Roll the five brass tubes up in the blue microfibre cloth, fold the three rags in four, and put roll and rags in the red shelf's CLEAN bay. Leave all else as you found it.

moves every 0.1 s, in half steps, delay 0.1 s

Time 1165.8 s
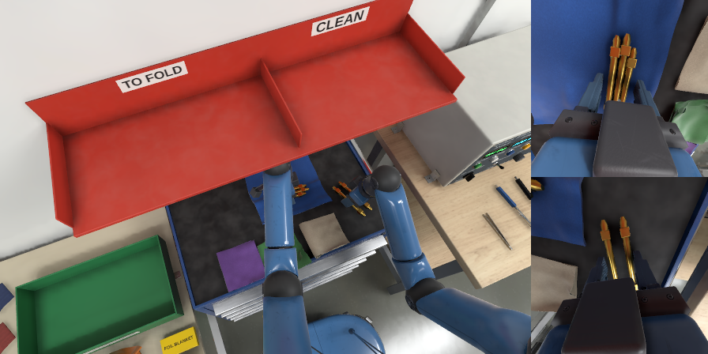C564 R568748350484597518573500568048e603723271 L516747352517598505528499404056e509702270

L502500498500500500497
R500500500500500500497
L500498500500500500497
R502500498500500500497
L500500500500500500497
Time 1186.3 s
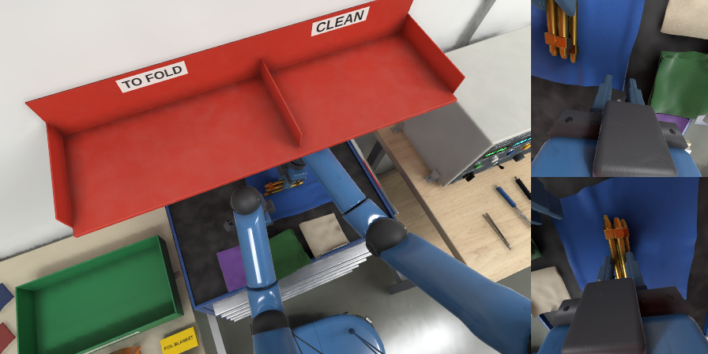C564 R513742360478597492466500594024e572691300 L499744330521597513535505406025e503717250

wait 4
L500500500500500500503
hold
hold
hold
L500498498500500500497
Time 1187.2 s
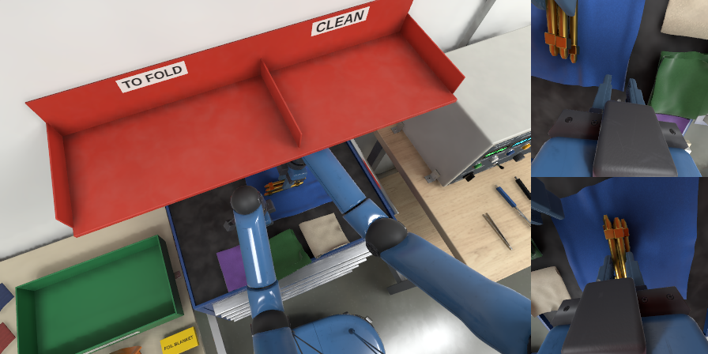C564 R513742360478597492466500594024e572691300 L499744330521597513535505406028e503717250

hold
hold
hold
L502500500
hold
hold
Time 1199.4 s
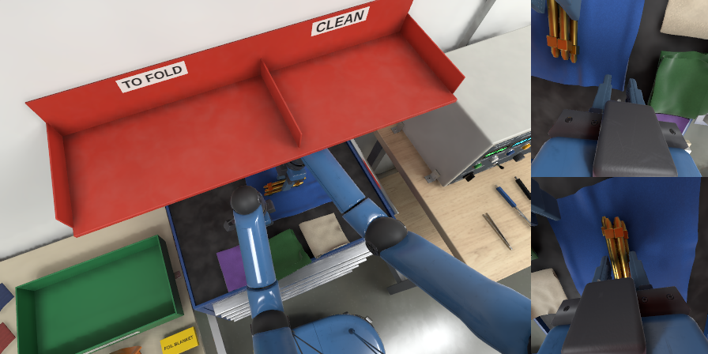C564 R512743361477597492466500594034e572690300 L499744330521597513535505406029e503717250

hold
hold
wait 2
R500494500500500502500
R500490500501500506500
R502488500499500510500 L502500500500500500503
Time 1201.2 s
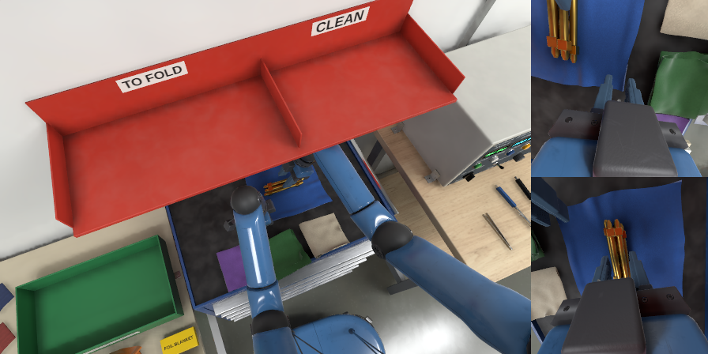C564 R513738361463593492466495594034e577695299 L499744330521597513535505406026e503717250

R520498504
R531498507500500504500
R537500507503500506500 L500498500500500500497
R539500507503500506500
R540500502
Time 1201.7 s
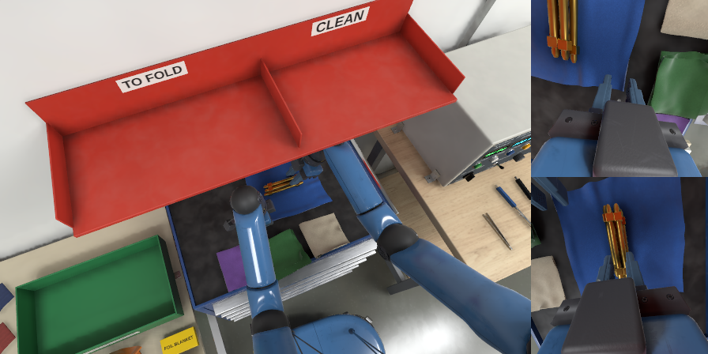C564 R520738363460591493466492594024e581698298 L499744330521597513535505406029e503717250

R542502494502500500500 L500500498500500500497
R543506484504500496500
R544506480503500494500
R544506478503500494500
R544506478503500494500
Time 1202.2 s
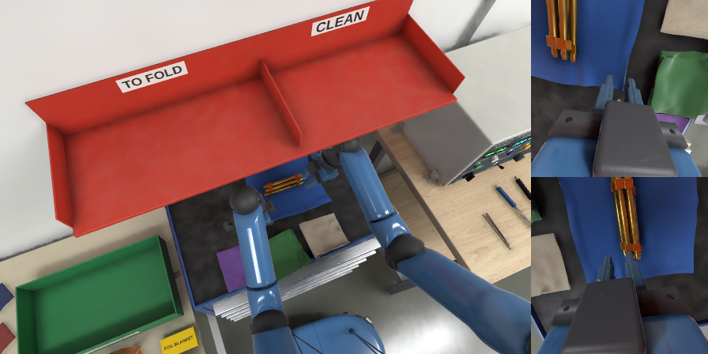C564 R532739360462592495466490593024e588705294 L499744330521597513535505406024e502717250

R544508478501500494500
R542508478501500494500
R538508477501500492500
R530510471499500490500
R521514466497502488500
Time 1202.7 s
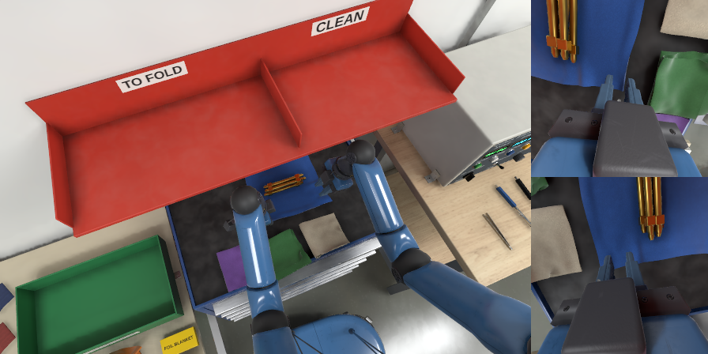C564 R543741353468595497465491593024e593712287 L499744330521597513535505406024e502717250

R513512469497502488500
R508508477499500492500
R505504488
R504500498498500498500
hold
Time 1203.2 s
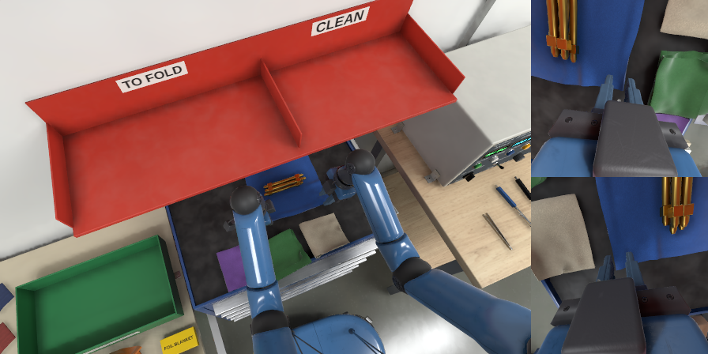C564 R546744347475597496465494594024e594715282 L499744330521597513535505406024e502717250

R500500500
hold
hold
hold
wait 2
R500504498 L502504500
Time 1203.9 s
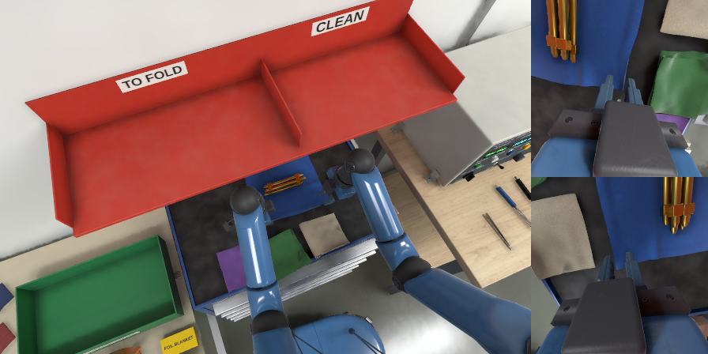C564 R546744347475597496465495594024e594715283 L499744330521597513535505406024e502717250

R498508498 L502508498
R498510500502500500500 L502510498
R500510502 L502510498
R500510500 L502510498500500502500
R500508500 L502510498
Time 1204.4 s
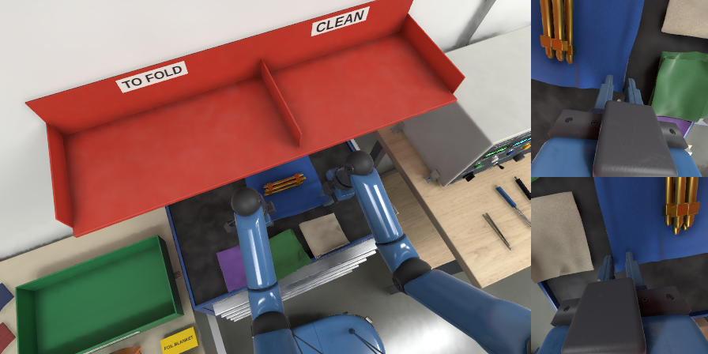C564 R546746348475597496465495594024e594716282 L499746330521597513535505406024e503717249

hold
hold
hold
R500502498 L500500500
L500502500
R500502500
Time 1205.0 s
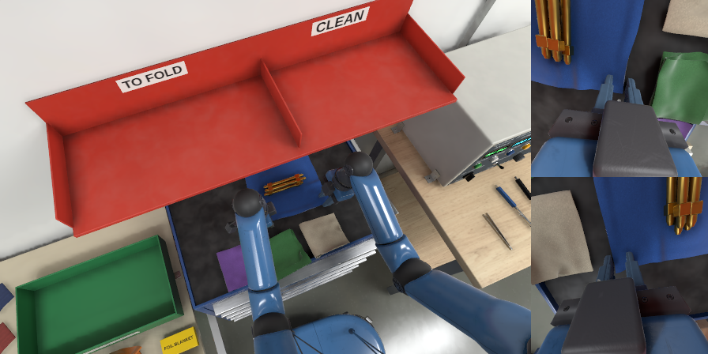C564 R546747347475597496465495594024e594716281 L500747330520597513535505406024e503718249

R500504500 L500502500
hold
L500502500
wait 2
R500502500500500500497 L500500500500500500497
R498502502 L500502502
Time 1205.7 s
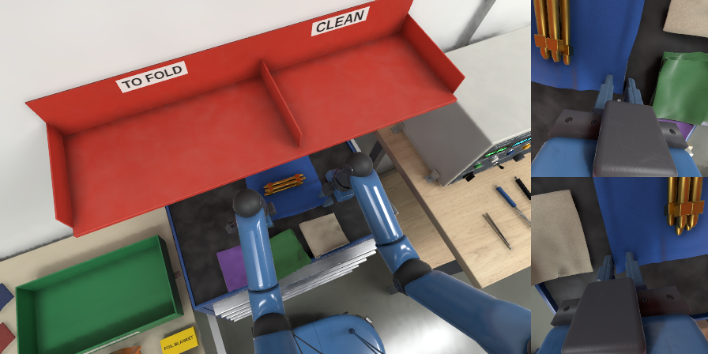C564 R546748347475597497465494594024e594716281 L500748330520597513535505406024e503718249

R496504504 L501504506
R496504504500500500497 L499502506
R497504506 L499502506500500500497
R497504506498500500497 L497504506
R497504506 L497504506500500500497
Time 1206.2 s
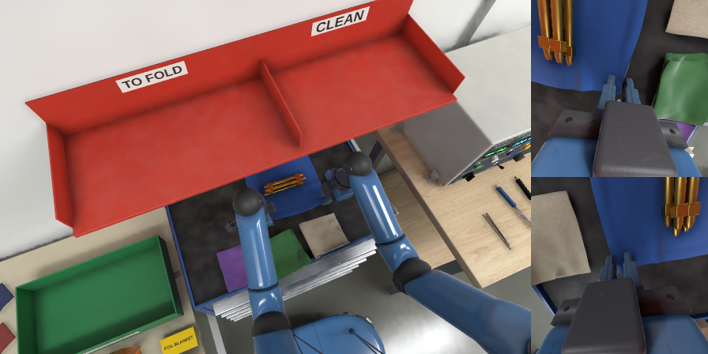C564 R545748349475597497466494594015e594715282 L499748331520597513535506406018e503717249

R499504506500500500497 L499506508
R499504506 L499506506500500498497
R498504504500500498497 L498506504
L498506502500500500497
R498504502498500500497
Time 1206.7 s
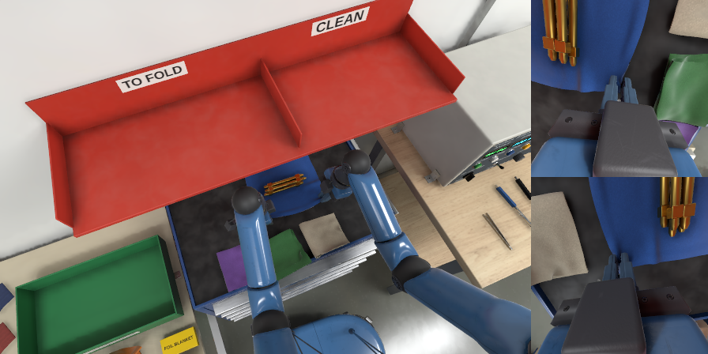C564 R545748350476597497465494594008e593715283 L499748332521597514535506406009e503717250

L500506500498500500497
R500504500
hold
R500502500500500500497 L500504500
R498496502500500502500 L500496502500500498497
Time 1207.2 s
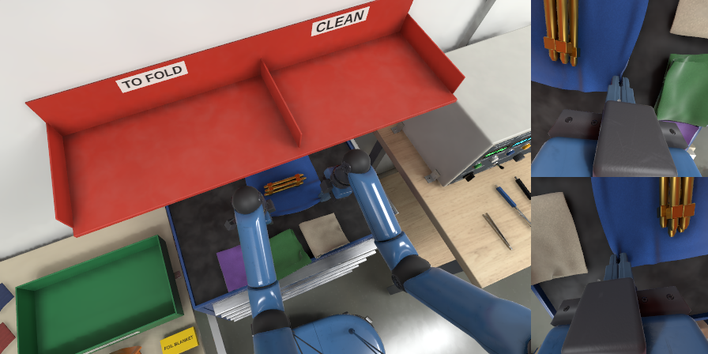C564 R545748350475597497465494594004e593715283 L499748332520597514535506406005e503717250

R499486506500500504500 L498488504502500496500
R497478510501500508504 L497480508505500493500
R497474510503498512500 L495474510509502493504
R495474512505498516500 L495474510515502493500
R495476512508498517500 L495474512517500492500
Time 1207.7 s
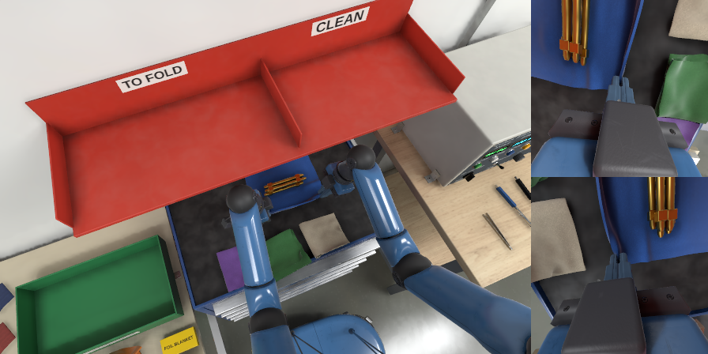C564 R544743352468595498465490593004e594714284 L498743334525595518534509406004e501716251

R495478516508498517500 L493478515515500493500
R494480519506498518500 L492480519515502493500
R492482521506498518500 L490482521515502491500
R492484521505498514500 L490484521513502493500
R490486523505498510500 L492488521510502495500
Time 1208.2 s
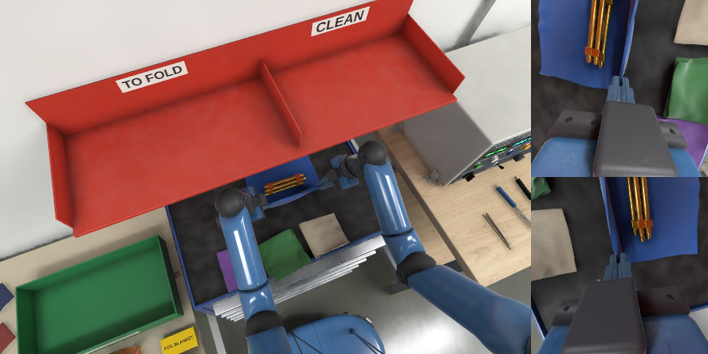C564 R543738357453588502466479592004e597714285 L496738339533589532534520408004e499717250

R490490523503500508500 L492490521506502495500
R492494523501500506500 L490492523504502496500
R492496523500500504500 L490494523504500498500
R490496523 L490498523
R492498523 L490498523
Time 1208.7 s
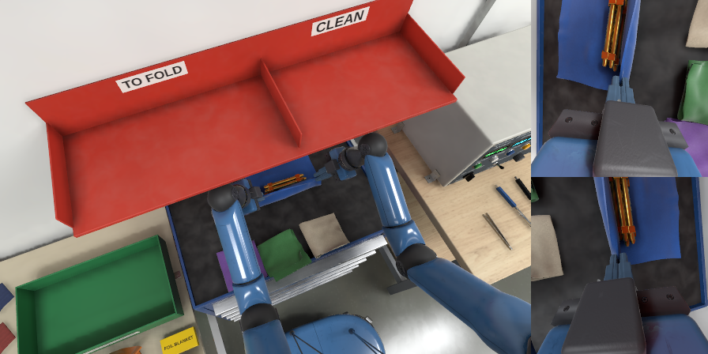C564 R540735363448586503466476591004e596711290 L493736345536586536534524409004e496714253

R494498519 L492498519500500500500
R495498512 L495500512
R497498506 L497498506
hold
hold
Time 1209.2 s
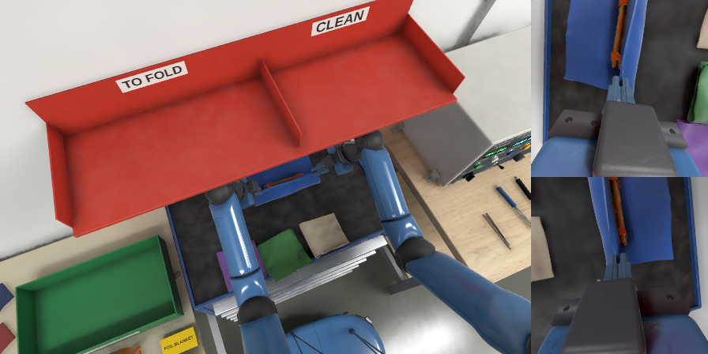C564 R538735367448586503466476591004e595708293 L491735349536586536534524409004e495711257

hold
L500500500
hold
R502500502
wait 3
R498500502 L500500502
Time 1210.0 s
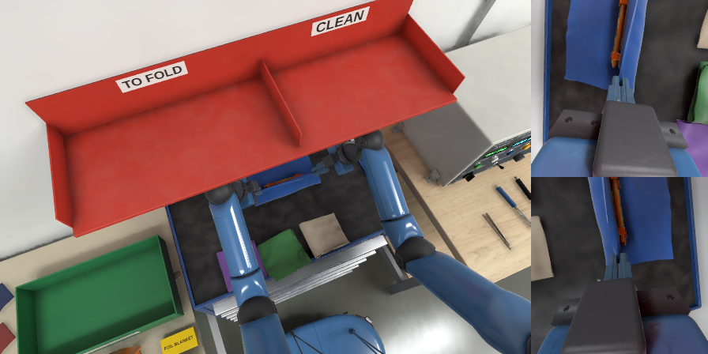C564 R538735367448586503467476591004e595708293 L492736349536586536534524409004e495711257

R497500506498500500500 L499500506498500500500
R497502508496500498500 L497502508496500500500
R497504510496500496500 L495502512496500500500
R495502512498500496500 L495502514496500498500
R495502512498500496500 L495502512494500499500
